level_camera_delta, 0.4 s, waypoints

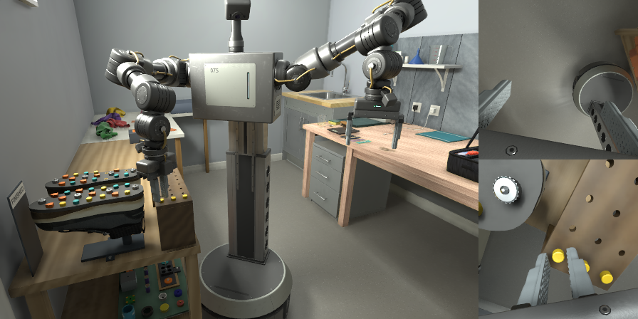R -237 391 766, 0 100 0, 49 0 87, 22. L 373 242 792, 0 100 0, -95 0 33, 110. Base. Camera 569, 0 34 94, 100 1 0

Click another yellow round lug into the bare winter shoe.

R500506499500500500478 L500500500 B500500500
